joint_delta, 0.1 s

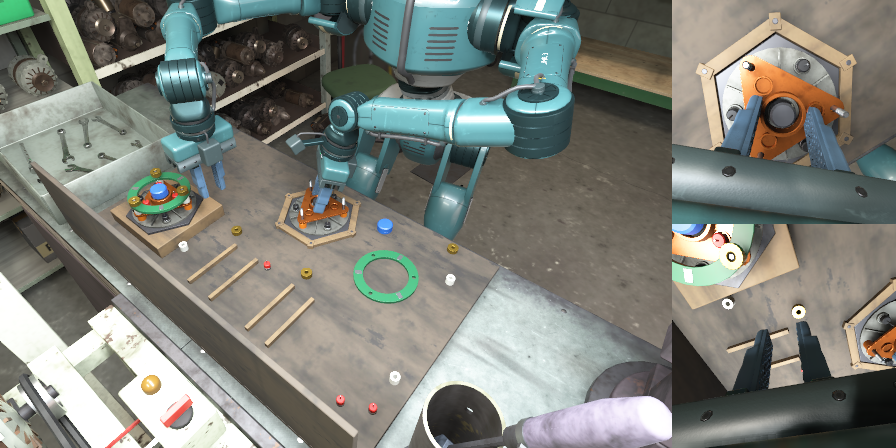R joints 90 37 -90 82 -90 90 -29, 535 -198 137, 0 0 -100, -96 27 0, 25. L joints 89 14 -105 107 -108 63 -136, 391 -56 61, 17 -24 -96, -81 -59 0, 42. Torso joints 370. Base. Camera 932 313 650, -60 -36 -71, -52 86 0

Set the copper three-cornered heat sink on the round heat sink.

L497499498497498498499490 B500500500
